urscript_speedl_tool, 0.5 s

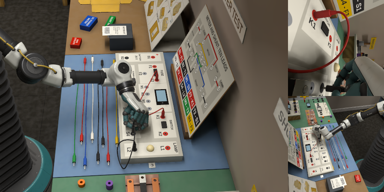R -5 1071 929, -24 73 -64, 90 -7 -43, 0, tips 16 36 106, 19 57 109, 7 45 63, -10 43 56, -22 42 51. Base. Camera 1131, 2 69 72, 100 -3 0

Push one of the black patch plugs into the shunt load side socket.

speedl(in_tool([0.011, -0.004, 0.012, -0.17, 0.02, 0.08]), a=5)
rq_move(255)
set_thumb([0.002, 0.006, -0.008])
set_index([0.002, -0.004, -0.006])
set_middle([0.000, 0.000, 0.000])
set_ring([0.000, 0.000, 0.000])
set_little([0.000, 0.000, 0.000])
set_base([0.000, 0.000, 0.000])
